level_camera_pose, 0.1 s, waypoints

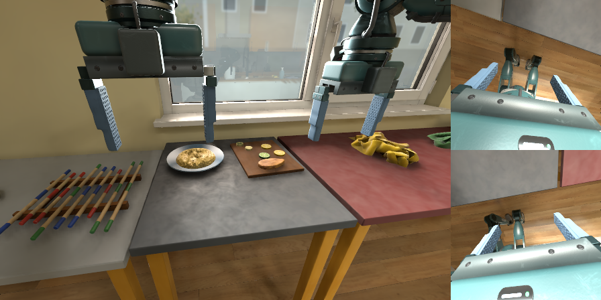R 225 124 325, 0 100 0, 98 0 21, 110. L -82 90 221, 0 100 0, 98 0 20, 110. Base. Camera 409, 0 45 89, 100 0 0
R556531331500600500598500521110 L479523305500600500598500520110 B500500500

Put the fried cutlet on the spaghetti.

R556531332500600500598500521110 L480523306500600500598500520110 B559465602
